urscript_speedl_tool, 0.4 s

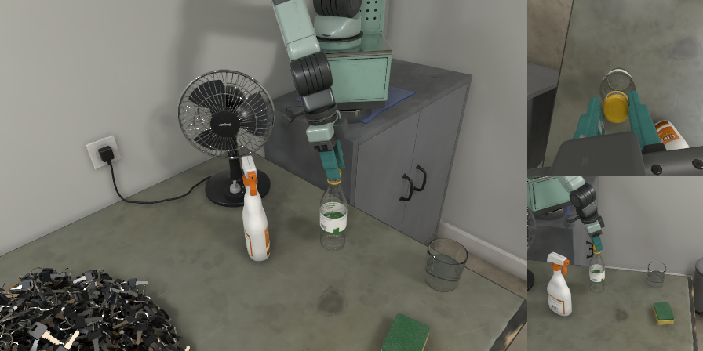R 125 486 744, 23 97 -10, -41 0 -91, 30. Camera 716, -4 55 83, 100 8 0

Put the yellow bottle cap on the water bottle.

speedl(in_tool([-0.007, -0.001, 0.005, 0.00, 0.36, 0.00]), a=5)
rq_move(254)
